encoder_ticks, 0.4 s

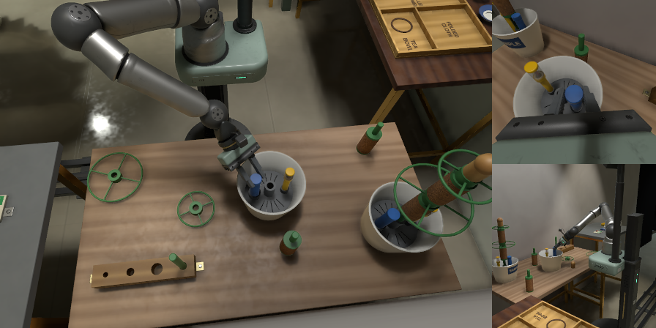R joints 53 67 67 132 32 -30 83, 538 122 176, 60 46 -66, 61 -79 0, 33. Torso joints 595. Camera 891 48 980, -45 6 -89, 10 99 1
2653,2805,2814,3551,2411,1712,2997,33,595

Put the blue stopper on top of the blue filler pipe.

2650,2847,2798,3541,2378,1700,2994,23,594
